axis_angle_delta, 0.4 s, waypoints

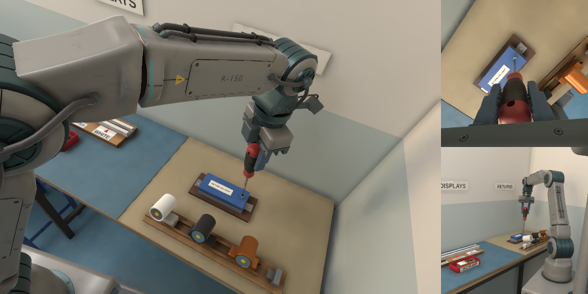R 432 -364 1031, 1 0 -100, -81 -58 -1, 33. Camera 65 -336 1433, 67 10 -73, 27 -96 12

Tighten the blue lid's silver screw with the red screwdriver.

position: 0.0 0.0 -0.8; rotation: 0.00 -0.01 -1.00 18.8; gripper: 2.4
